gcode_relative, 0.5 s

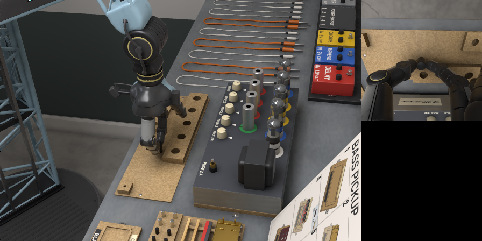R 664 135 37, 0 0 -100, -51 86 0, 15, tips 0 -21 176, 30 118 163, 0 17 178, -30 117 164. Camera 1507 -495 867, -62 52 -59, 68 73 -7

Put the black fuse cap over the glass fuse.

G91 G1 X81.4 Y3.0 Z55.8 A0.1 B0.2 C29.8 S0.0
M100 (thumb) 0.0 1.0 -0.3
M100 (index) 0.0 -11.6 7.6
M100 (ring) 0.0 -11.6 7.1
